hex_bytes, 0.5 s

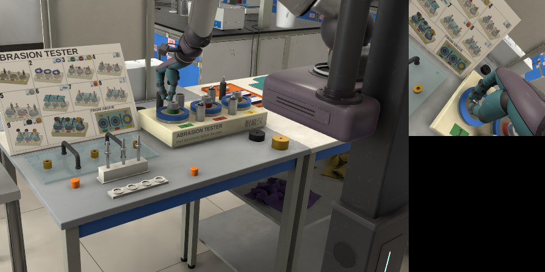R -92 433 1345, 1 100 0, -69 1 72, 9, tips 15 31 124, 23 50 125, 6 58 125, -10 43 56, -22 42 51. Base. Camera 584, 2 39 92, 100 -6 0

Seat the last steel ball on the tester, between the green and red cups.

3B4A8F83C7F67FD7A6FFF800800800800800800800800800800800800800800800800800800
